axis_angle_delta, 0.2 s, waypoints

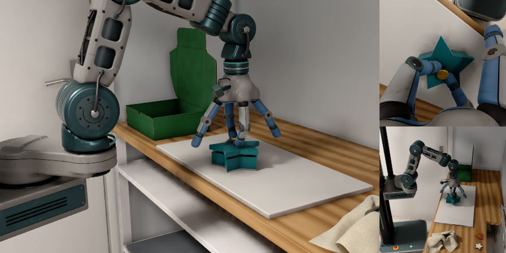R 471 -268 83, 1 0 -100, 50 87 1, 14, tips 0 -17 157, 102 0 154, 0 17 157, -106 0 152. Base. Camera -392 -979 410, 68 69 -26, 70 -71 -3

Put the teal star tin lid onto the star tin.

position: 0.1 0.0 0.0; rotation: -0.59 0.21 -0.78 0.2; gripper: 0.0; thumb: 0.0 0.7 -0.3; index: -0.1 0.0 0.0; middle: 0.0 -1.3 -0.6; ring: 0.7 0.0 0.4
base: 0.0 0.0 0.0
